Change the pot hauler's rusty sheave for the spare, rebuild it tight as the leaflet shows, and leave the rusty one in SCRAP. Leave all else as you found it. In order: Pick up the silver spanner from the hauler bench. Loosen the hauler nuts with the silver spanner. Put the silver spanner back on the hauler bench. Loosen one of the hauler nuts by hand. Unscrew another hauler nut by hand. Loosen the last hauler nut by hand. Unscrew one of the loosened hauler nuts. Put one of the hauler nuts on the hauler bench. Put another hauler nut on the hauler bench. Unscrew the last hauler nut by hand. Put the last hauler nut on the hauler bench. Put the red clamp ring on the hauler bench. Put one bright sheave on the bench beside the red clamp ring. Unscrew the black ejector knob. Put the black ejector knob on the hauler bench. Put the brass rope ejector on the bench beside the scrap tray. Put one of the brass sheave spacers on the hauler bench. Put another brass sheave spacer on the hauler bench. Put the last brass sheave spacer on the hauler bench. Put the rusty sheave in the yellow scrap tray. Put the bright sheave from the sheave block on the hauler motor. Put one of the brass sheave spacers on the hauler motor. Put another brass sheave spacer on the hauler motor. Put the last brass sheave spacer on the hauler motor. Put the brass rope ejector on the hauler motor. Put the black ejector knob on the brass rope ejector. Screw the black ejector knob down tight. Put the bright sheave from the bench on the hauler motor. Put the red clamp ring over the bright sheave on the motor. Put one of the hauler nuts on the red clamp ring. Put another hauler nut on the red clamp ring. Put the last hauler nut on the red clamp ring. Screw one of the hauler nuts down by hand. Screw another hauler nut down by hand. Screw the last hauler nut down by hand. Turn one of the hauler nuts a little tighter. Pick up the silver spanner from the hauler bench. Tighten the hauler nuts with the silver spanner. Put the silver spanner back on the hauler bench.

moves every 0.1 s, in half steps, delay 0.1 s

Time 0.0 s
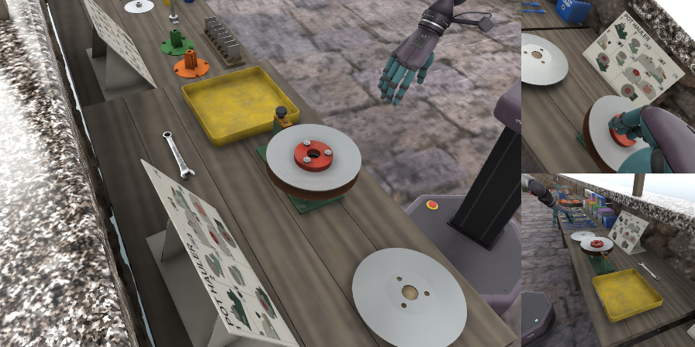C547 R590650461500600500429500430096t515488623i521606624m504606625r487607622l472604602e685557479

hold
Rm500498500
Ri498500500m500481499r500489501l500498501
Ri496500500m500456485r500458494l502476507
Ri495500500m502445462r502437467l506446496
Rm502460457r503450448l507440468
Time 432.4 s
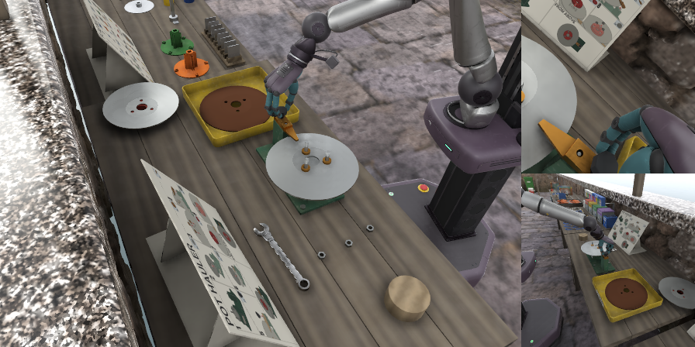C547 R517686484501600500415501447023t510526624i525561624m511567625r490543556l478542551e620603514

R494498503500550502500t514547476i495483493
R494498503500552502500t516546477i495485494
R495498505500552502500t519545477
R495498507500552500500t520545478i496487495
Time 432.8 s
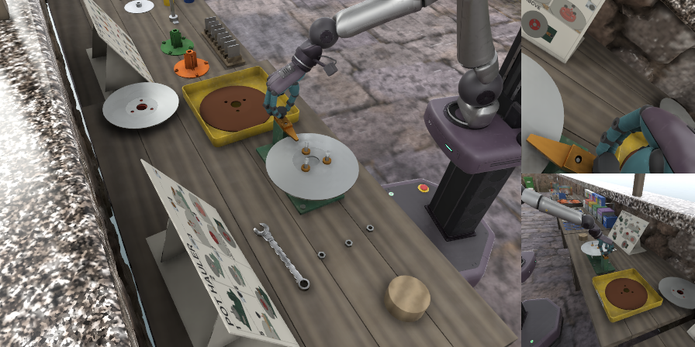C547 R517686484500600500404500470022t506526624i524560624m511567625r490543556l478542551e624601506

R495498507500552500500t521544478
R495498507500552500500t522544478
R497498507500554502500t523544478
R497498509500554502500
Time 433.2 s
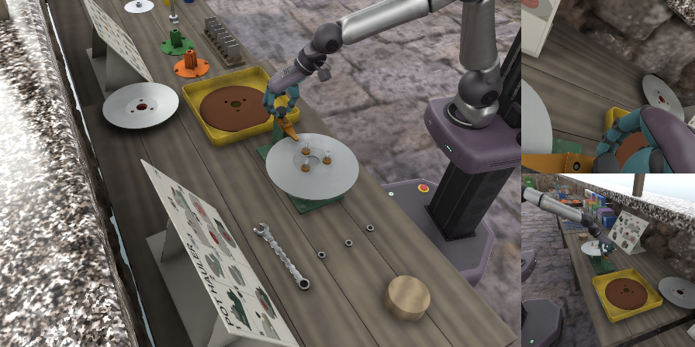C547 R517686484501600500400501492023t506526624i524561624m512567625r490543556l478542551e625601500

R499498506500554502500
R498500511502554500500t516545477i497486494m493474487
R504498513502552498500t493520488i499487494m494480490
R511496514502550500500t490510497i499486495m496479491
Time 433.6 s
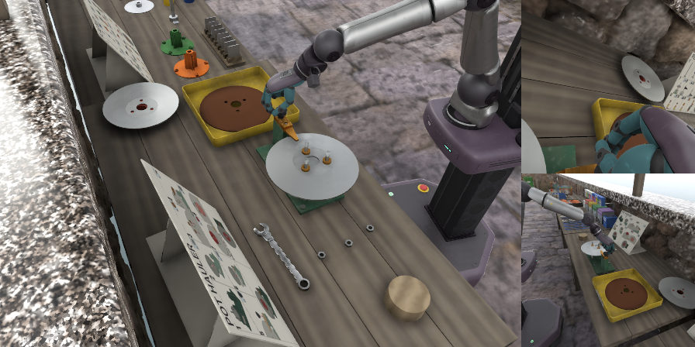C547 R515686483500600499402500519000t531559610i521556622m508562624r490543556l478542551e626602491

R512498512502546500500t490506499i499487496m498481492
Rt490505499i499487496
R511502506502520498500t487474512i502504502m504501501r500497510l501497509
Rt487473512m506502502
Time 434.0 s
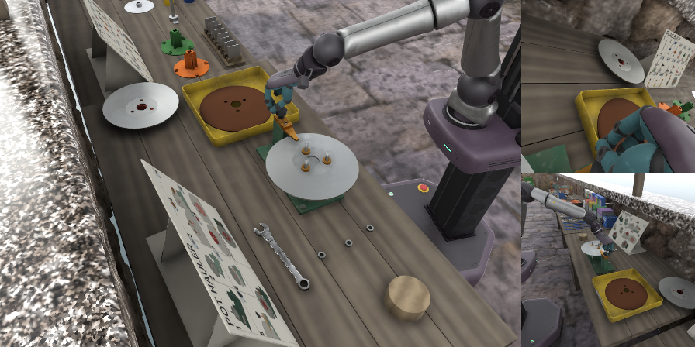C547 R515685484499600500408499539000t530559613i522557624m500559624r490543556l478541551e626603484

Rm506502501
Rt485477508r500500502
Rt483474508m503497499r500500501
R502498502500500500500t480470508
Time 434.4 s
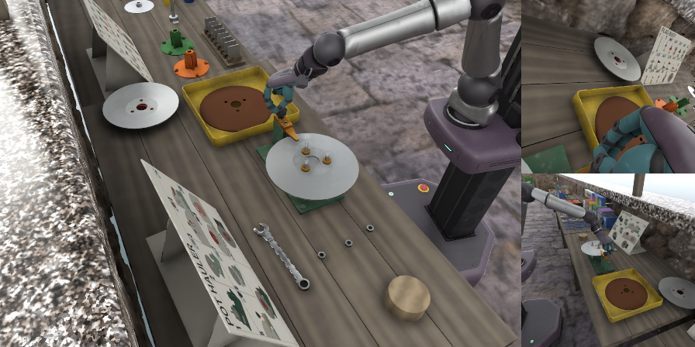C547 R515684484499600500409499542000t528552617i523561625m507563626r490540565l479539560e626604483

Rt480467508m501496499
Rt477465507
Rt476465505m499497499
Rt475464504m498500500
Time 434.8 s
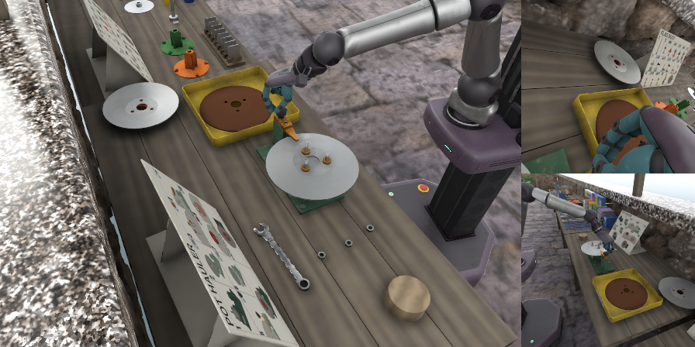C547 R514683483497600499409498542001t523545621i523561625m509560625r490540566l479539560e626604483

R503498504500500500500t475464503m498501500
Rt474463502
Rt474463501
Rt490483498
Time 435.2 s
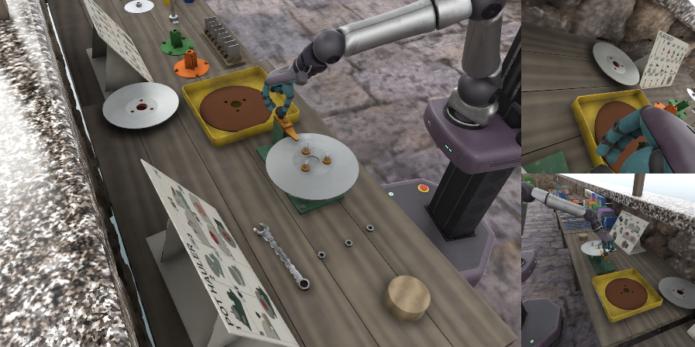C547 R514682483497600499409498542029t501517625i523561625m507560625r490540566l479539560e626604483

Rt512515501
Rt518523501
Rt515520500
Rt510516499
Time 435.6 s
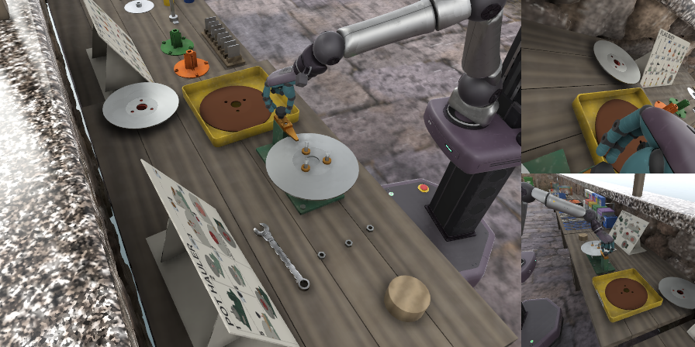C547 R514683483498600499409498542026t508520625i523561625m507560625r490540566l479539560e626604483

Rt508516498
Rt506514498
Rt506515497
Rt506515497
Rt506507497i500508500m500509500
Rt506497497i500516500m500517500
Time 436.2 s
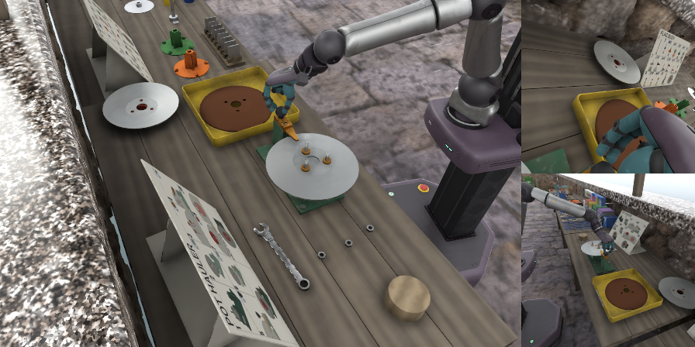C547 R514682483498600499409498542018t514527626i523561625m507560625r490540566l479539560e626604483

Rt506495497
Rt502493498
Rt500493500
R504498501t496494501
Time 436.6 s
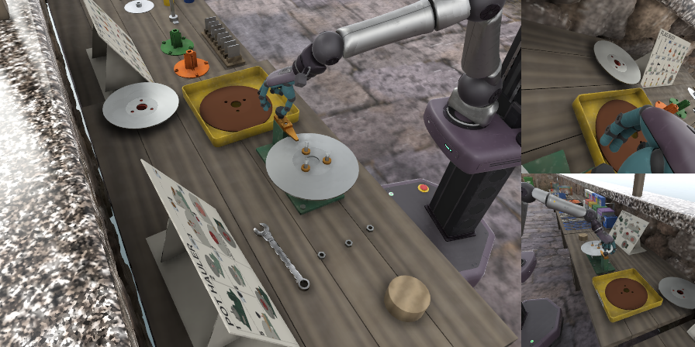C547 R513683483498600499409498542038t520523622i523576625m507577625r490540566l479539560e625604483

Rt496496502
hold
R503496504
R507486507502496498500
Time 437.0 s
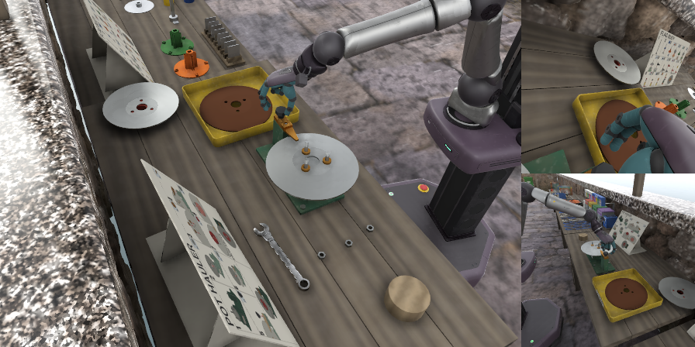C547 R514683483497600499409498542045t516517624i523577625m507577625r490540566l479539560e626604483

R510478508502490498500
R507476507502478498500
R505478505500466498500
R503482504500456498500
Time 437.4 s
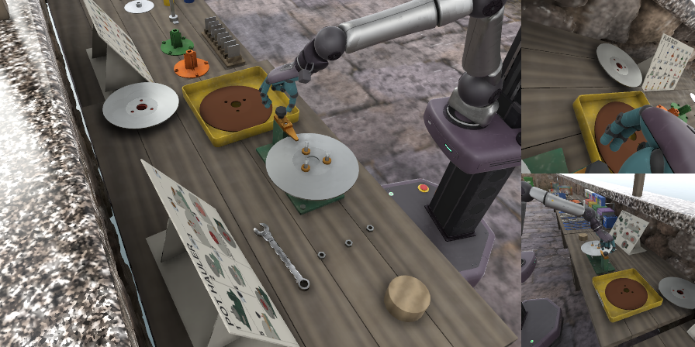C547 R515680484499600500407499536045t516517624i523577625m507577625r490540566l479539560e627603485

R502484502500450498500
R502484502500448500500
R502484502500448500500
R503486504500448500500
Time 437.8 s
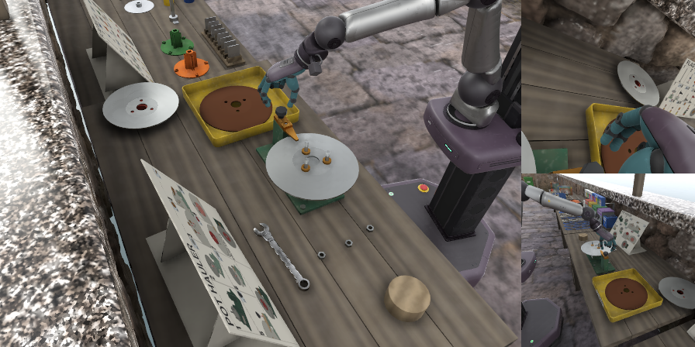C547 R515678484500600500400500507045t516517624i523577625m507577625r490540566l479539560e627600494

R505490505500448500500
R509494507500448500500
R511496506500446500500
R514496508500446498500
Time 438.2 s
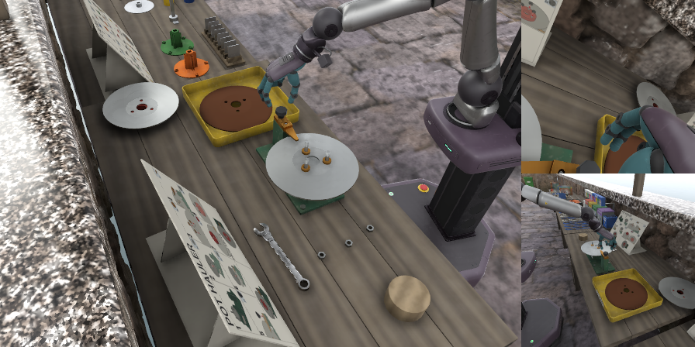C547 R516677484500600500401500483045t516517624i523577625m507577625r490540566l479539560e627600500

R512498508500446498500
R509502507500448498500
R507506505500448500500
R505508503498450500500
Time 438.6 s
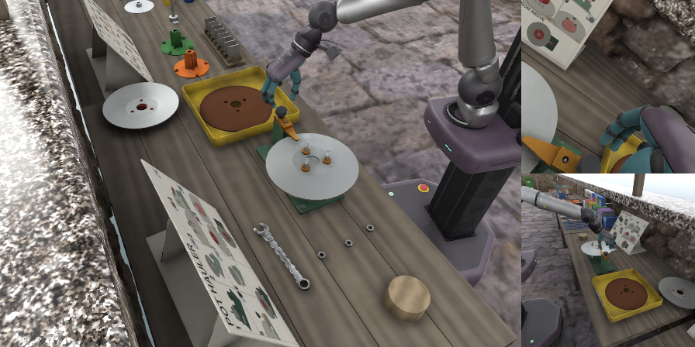C547 R517677485501600501410501456045t516517624i523577625m507577625r490540566l479539560e625601508

R502508502498456500500
R502512502500464500500
R502512502500476500500
R502508502500486500500
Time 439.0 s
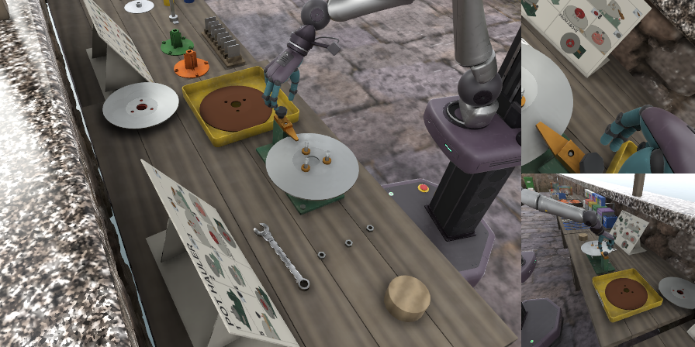C547 R517679486501600501424501435045t516517624i523577625m507577625r490540566l479539560e621603514

R502504502
hold
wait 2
R502500500500506500500
R500502498500512500500
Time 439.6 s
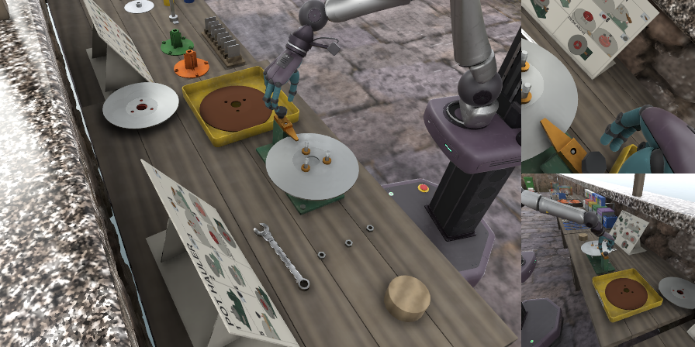C547 R517680486501600501426501433045t516517624i523577625m507577625r490540566l479539560e620604515

R499504496500522500500
R497504494500526502500
R499504496500528502500
R499506496498526502500
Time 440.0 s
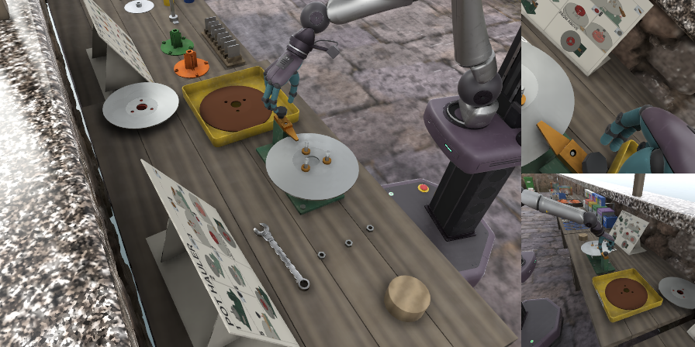C547 R517680485501600500419501442045t516517624i523577625m507577625r490540566l479539560e622603512

R500514498
R500522498500512500500
R500526500
R502528500
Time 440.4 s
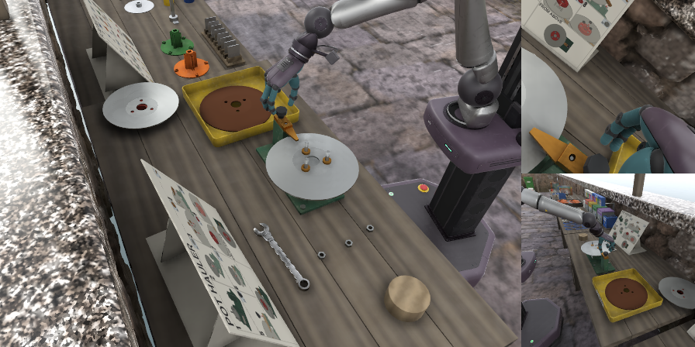C547 R517682485500600500414500449045t516517624i523577625m507577625r490540566l479539560e622602511

R502520502
hold
hold
hold
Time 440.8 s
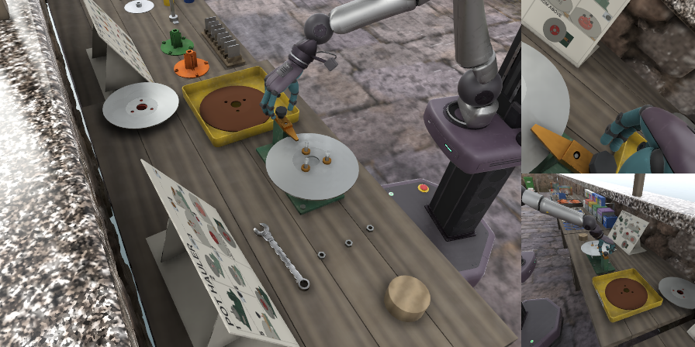C547 R517686485501600500413501451045t516517624i523577625m507577625r490540566l479539560e621603510

hold
Rt499512500i500488500m500488500
hold
Rt500512500i500488500m500488500
Rt501504499i500500499m499499499
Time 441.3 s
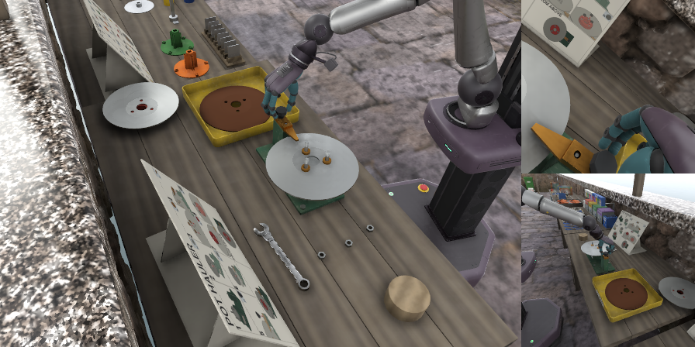C547 R517686485501600500413501451030t515523625i524568625m507568626r490540566l479539560e621603510

Rt502524492i499492497m499491495r500501498l500501498
Rt505541481i497483493m499483491r500500497l501500497
Rt506548474i497478491m499479489l501501497
Rt506546475i497478491r500500497l501501497
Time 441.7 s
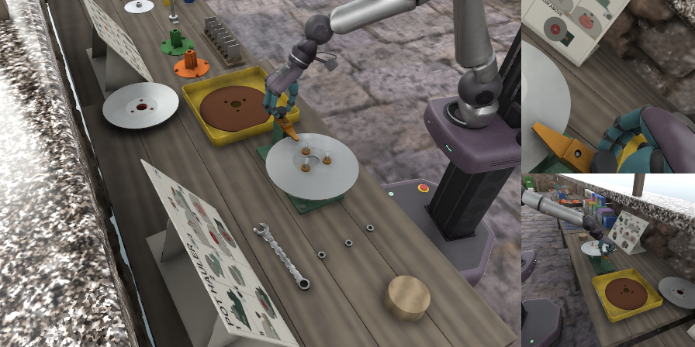C547 R517686485501600501413501451025t515526624i524566625m506567624r490540564l478539558e621603510

Rt506548474i497475491m499476489r500500497
Rl500500498
Rr500501497l500500498
hold
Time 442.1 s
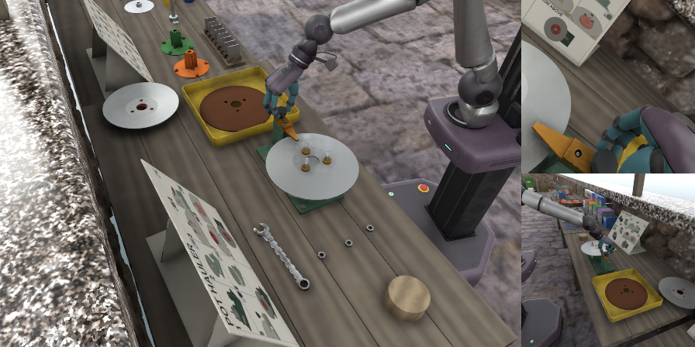C547 R517686485501600500413501450023t515526624i525564625m505566624r490540560l479540555e621603510

Rt506548473r500501497l500501498
hold
hold
R498498500500508502500r500501499l500501498
R496496501499516504500
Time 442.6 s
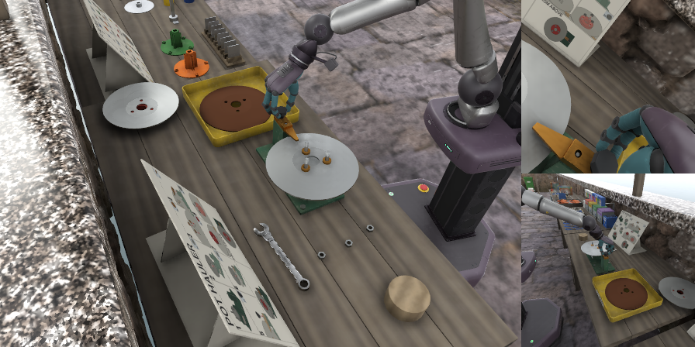C547 R517686485501600500413501451023t515527624i526564625m504566625r490541557l478541552e621603510

R496496501499528504500
R496496501501538504500r500501499
R496496501500544502500
R496496503500548502500
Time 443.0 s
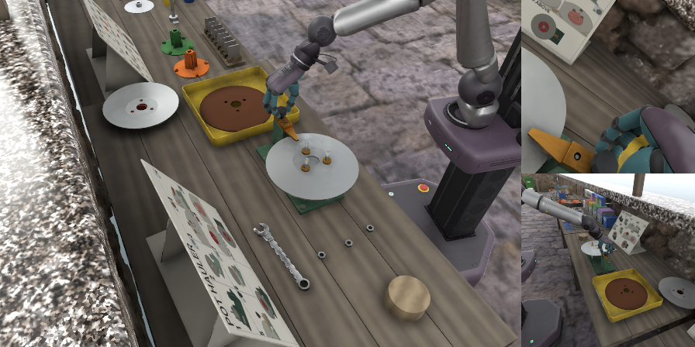C547 R517686484500600500407500463023t511526624i526562625m505566625r490542556l478542551e623601506

R494496503500552502500
R495496505502552502500t514548474i495481491
R497496505502550502500t515547475m501477489
R497496507502546502500t518546476i494483492m501478489
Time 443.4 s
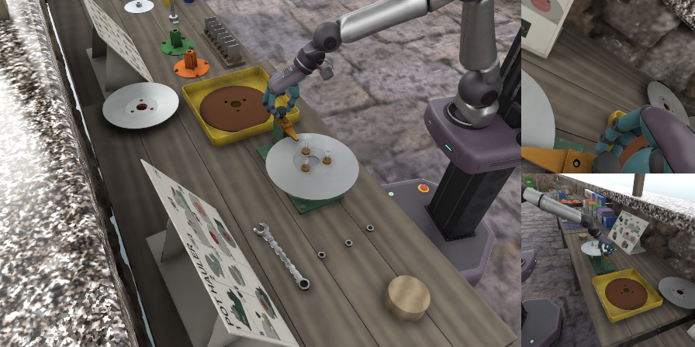C547 R517686484500600500401500488022t505526623i526560624m505566625r490543556l478542551e625601497

R497494507500540502500
R497494505500532502500t520545478i495483493m495479491
Rt522545478i497483493
Rt524545478m495479490
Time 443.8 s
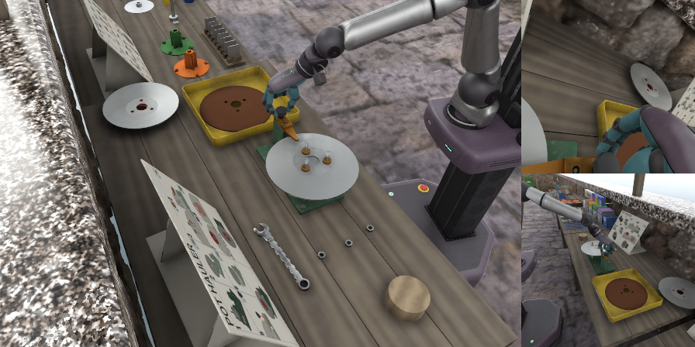C547 R516686484500600501400500506022t503527623i524561624m510567625r490543556l478542551e626601492

R499494506t525544478
hold
Rt526543479
hold
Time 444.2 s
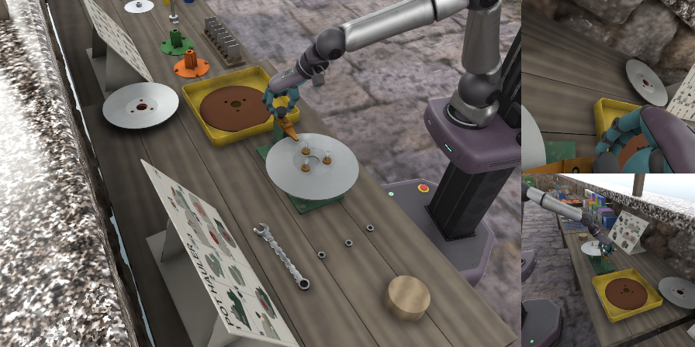C547 R517686484500600501400499509022t503527623i525561624m506567625r490543556l478542551e627601491

R497494507500506502500t526544477i495482492
R497494509500512500500
R497494509500518500500
R498492513500528500500t526546476i496481492m499478490
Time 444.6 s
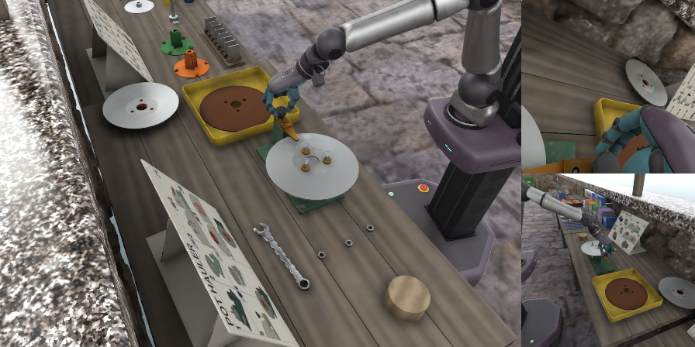C547 R517686484499600501400499510022t504527623i524561624m506566625r490543556l478542551e627601491

R498492513500536500500t526547475i496480491m499478489
R498492513500540500500
R498492514502540500500
R498492514502536500500
